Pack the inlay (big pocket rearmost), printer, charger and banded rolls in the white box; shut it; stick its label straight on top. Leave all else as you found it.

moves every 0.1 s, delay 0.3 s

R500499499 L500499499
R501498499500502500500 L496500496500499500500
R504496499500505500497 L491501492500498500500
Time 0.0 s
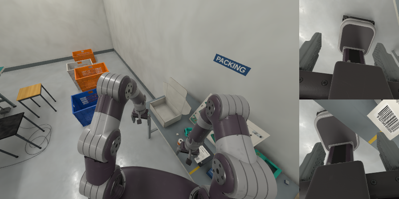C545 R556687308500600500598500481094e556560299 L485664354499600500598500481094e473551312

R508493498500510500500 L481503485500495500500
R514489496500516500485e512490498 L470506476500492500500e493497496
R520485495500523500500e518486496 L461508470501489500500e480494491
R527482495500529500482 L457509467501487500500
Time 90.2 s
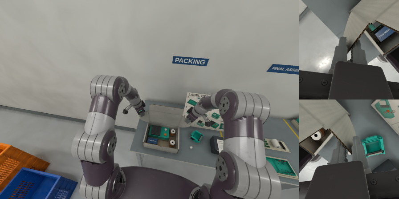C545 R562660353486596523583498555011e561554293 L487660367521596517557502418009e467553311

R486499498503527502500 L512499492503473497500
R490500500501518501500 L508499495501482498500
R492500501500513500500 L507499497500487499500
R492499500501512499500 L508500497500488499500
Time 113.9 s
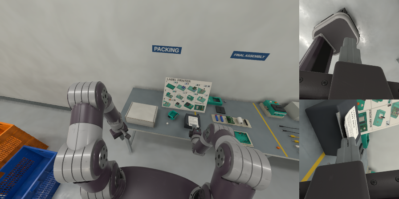C545 R586688361523535591509406534000e569600297 L453675330500600500579500562000e455553304

R493461483
R486461486501501505500
R480465491501502509500
R480474496501502510500
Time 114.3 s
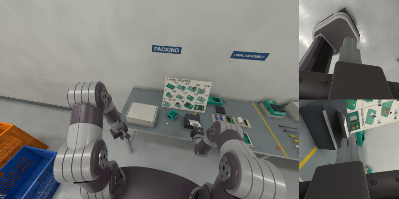C545 R583673355523535591510406534000e568586292 L453675331500600500579500562000e455553304

R484483499501501508500
R492492500
hold
R500499499
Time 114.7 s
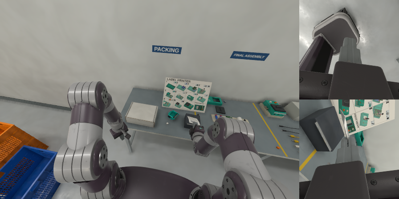C545 R577664353521537590521408533000e562575287 L453675331500600500579500562000e456553305

hold
B500501500
B503506500
B507517500
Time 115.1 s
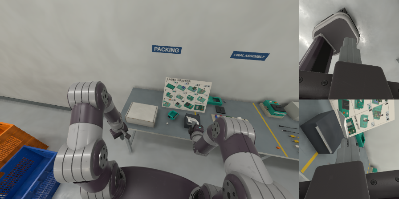C545 R576663353521537591522408533000e561574287 L453675331500600500579500562000e455553304

B512529500
R496499502500500500500 B516540500
R495499502 B520549500
B522556500
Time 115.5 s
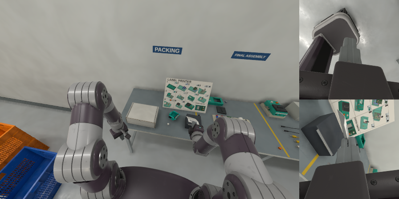C545 R575663354520537591522408532000e559574288 L452675331499600500579500562000e453553306

B524559500
B524560500
B523558500
B521553500
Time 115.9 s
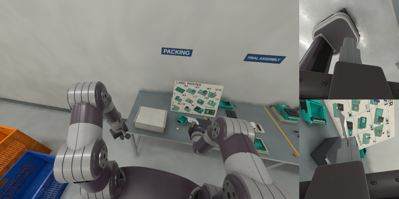C545 R576663353520537591522408532000e562574287 L453675331500600500579500562000e455553305

B519546500
B515537500
B511526500
B505513500
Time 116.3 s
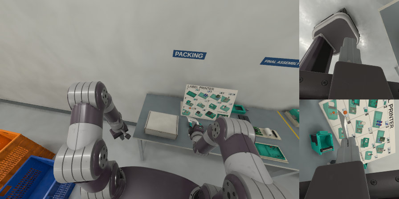C545 R576663353521537591522408533000e563574286 L454676330500600500579500562000e457553304

hold
hold
hold
hold
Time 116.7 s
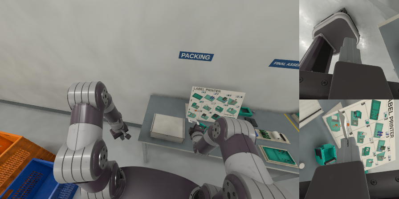C545 R577663352521537591522408533000e563574286 L454676330500600500579500562000e457553303

hold
hold
hold
hold
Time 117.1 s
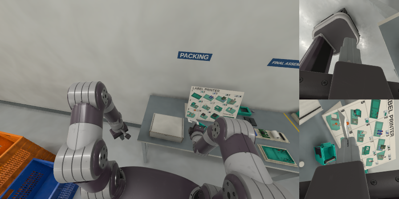C545 R576663353520537591522408533000e562574287 L453675331500600500579500562000e455553304

R492500500500500499500 L503499500500503500500
R480501502500499498500 L506499503501507500500
R462502506500498497500 L512499507501513500500
R448502508500498496500 L519498510502519500500
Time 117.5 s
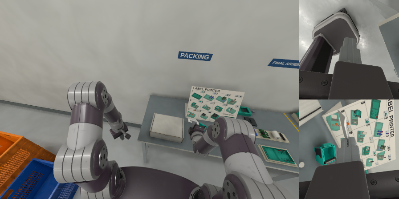C545 R575663354521537591522408533000e560574287 L453675331500600500580500561000e455553305

R440505509500497495500 L526497514503526500500
R438508508500497495500 L532496518504532500500
R441513508500498495500 L539496521504537501500
R448520507500499495500 L543496524504539501500
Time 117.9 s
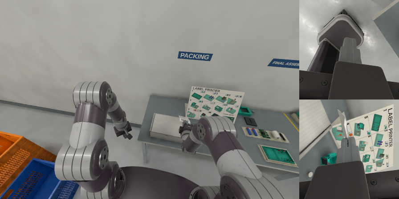C545 R556665356520536591515407533000e546577290 L461675335500600503593499537000e460553306

R465527503 L545496525504540500500
R483532499500499499500 L546496525505541500500
R495529497 L548496525505541501500
R499524496 L550495526505540501500
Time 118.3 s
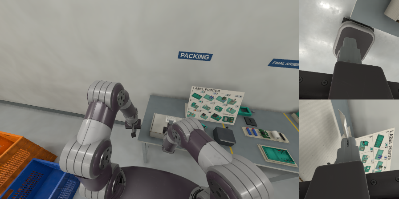C545 R535673359522534591508406533000e529586293 L478674345501600508599500483000e470555308

R500519495 L551495527506540501500
R500515496 L551495528507540501500
R500509497 L552495528507540502500
L554494529507540502500
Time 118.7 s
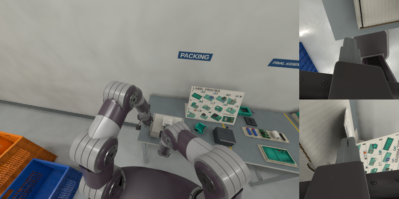C545 R533684358521534592508406533000e526597295 L498672357505599513572505431000e479559311

L554494530508540503500
L553495529508538503500
L547496525508533502500
L538498520507527501500
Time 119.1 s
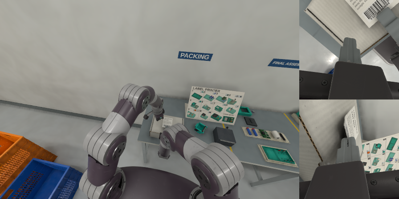C545 R533687358521534592508406533000e525599296 L520671369509598518522515404000e489566315

L526506514505518501500
L516517508503511500500
L507527504502505500500
L501532501
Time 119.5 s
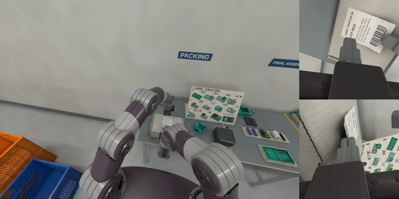C545 R533687358521534592508406533000e525599295 L537673378514597521482523405000e497574319

L499529500
L499522499
L499512499
hold
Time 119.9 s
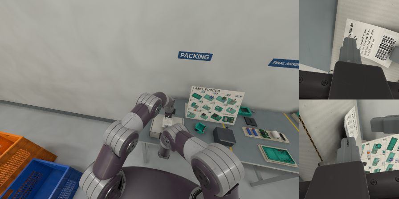C545 R533687357521534592508406533000e525599295 L538685379514597522479524405000e499583322

hold
hold
L500499500
L501501502
L501502503
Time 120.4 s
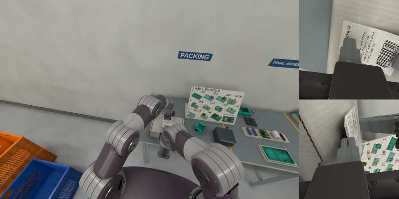C545 R533687358521534592508406533000e525599296 L538687379515596522479525405000e500586322

L501501503
L501501504
L501502504
L501503502
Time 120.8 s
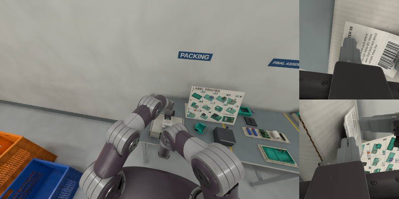C545 R533687358521534592508406533000e525599295 L538688380515596522479525405000e500587323

L501503501
L501504500
L500504499
L500505499
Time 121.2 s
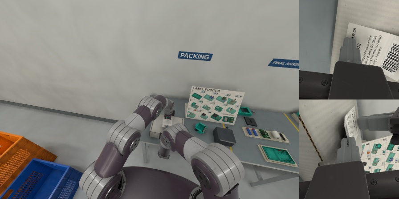C545 R533687358521534592508406533000e525599295 L539689382515597522479524405000e500590324

L500505499
L500498499
L500498499
hold
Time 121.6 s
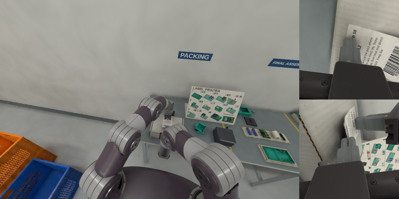C545 R533687358521534592507406533000e526599296 L539691382515596522479525405000e500591325

hold
hold
hold
R500497499500500500510 L499501499
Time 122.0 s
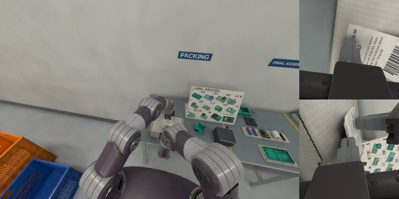C545 R533687358521534592508406533000e525599296 L539691382515596522479525405000e500591324

R500495499500500500509 L499503499
hold
hold
hold
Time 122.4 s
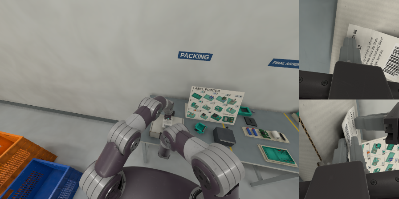C545 R533686358521534592508406533008e525598296 L539691382515596522479525405000e500591325

hold
hold
R498498493
R496495487500500500503
R498491483
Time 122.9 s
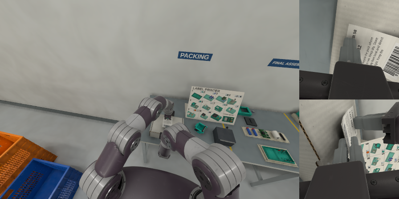C545 R533686358521534592508406533008e526598296 L539691382515596522479525405000e500591325

R502486482500500500514
R514476485
R525468489500500500513 L499501499
R537470490 L499497498
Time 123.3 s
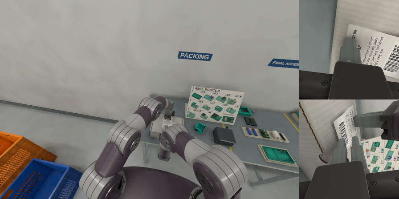C545 R532683352521534592508406533024e524594292 L539691382515596522479525405000e500591325

R545477489501500499512 L498492494
R549483488 L495492481
R550487487501501499511 L493495470
R549490486 L494502474
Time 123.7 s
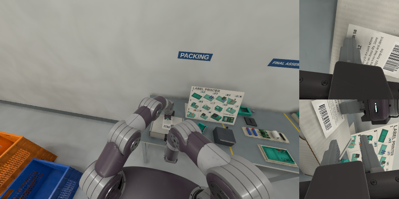C545 R544672347520535591508406534050e536582290 L539690382515596522479525405000e500589324

R545491488501501500504 L497507487
R534493491 L499508497
R522495495500500499500 L499506500
R510497497500500499500
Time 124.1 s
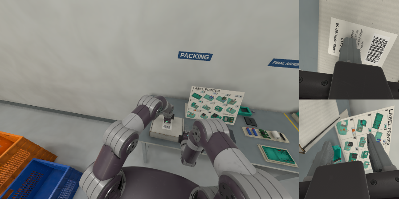C545 R564667343521534592508406533065e555578289 L536690373515596522479525405000e500584321

hold
hold
hold
hold
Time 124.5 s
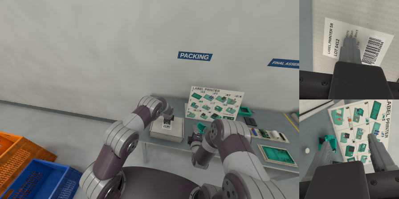C545 R572666341521534592507406533065e561577288 L536691373515596522479525405000e500585321

hold
R499499501
hold
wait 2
L499497499
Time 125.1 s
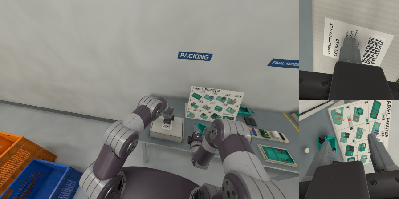C545 R572666341521534592508406533065e561577288 L536691373515596522479525405000e500585321

L498492495
R499499499 L495491482
L493495471
L494502476
L497507488
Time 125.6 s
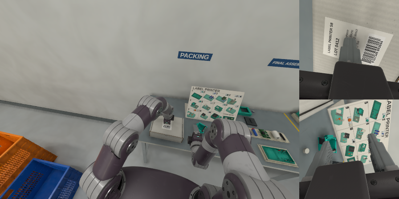C545 R572666341521534592508406533065e560577287 L536689371515596522479525405000e499581318

L499508497
L499506500
hold
hold
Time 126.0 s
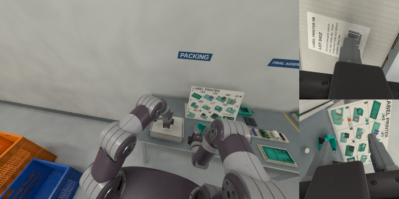C545 R572666341521534592508406533065e560577288 L534691363515596522479525405000e500580317

L499495500
L498484499500500500510
L489469497499498500509
L476462492498496501529
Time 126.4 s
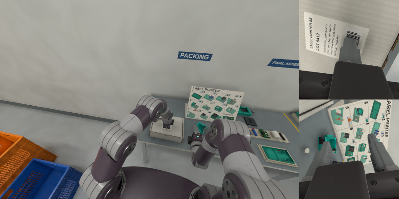C545 R572666341521534592508406533065e560577288 L534691363515596522479525405000e499580317

L459471488496493502500
L443485486494491504540
L436493485492489504500
L435495485492487504530
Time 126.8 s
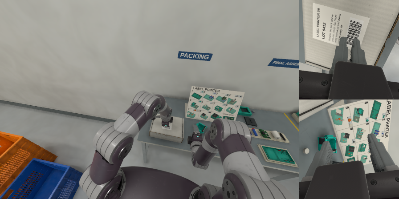C545 R572666341521534592508406533065e560577287 L528679361513597521483523404032e492568313

L435495484492485504500
L436494483492484503503
L438494484492484503500
L443494485493485503500
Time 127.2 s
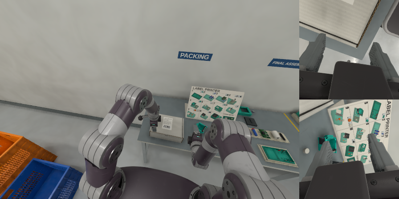C545 R572666341521534592508406533065e561577287 L502676355506599512498512401091e480561312

L456496488495488502500
L471497492496492501500
L486498496498495501500
L495499498499498501500
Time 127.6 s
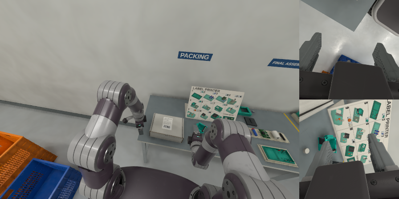C545 R572666341521534592507406533065e561577287 L476673349502600502522502402094e468557311

hold
hold
hold
hold
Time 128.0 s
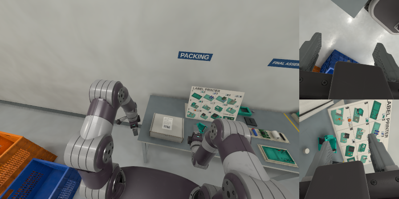C545 R572666341521534592507406533065e561577287 L472673348501600500526500403094e466556311

hold
hold
hold
hold
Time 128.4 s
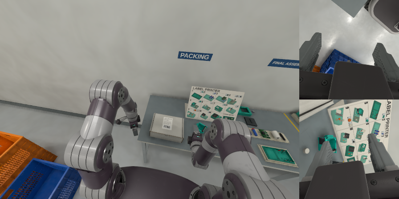C545 R572666341521534592507406533065e561577287 L472673348501600500526500403094e466556311

hold
hold
hold
hold
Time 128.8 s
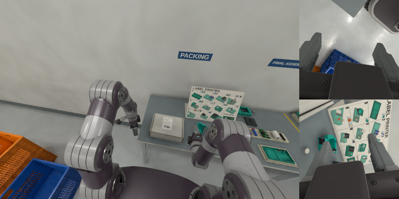C545 R572666341521534592507406533065e561577287 L472673348501600500526500403094e466556311

done
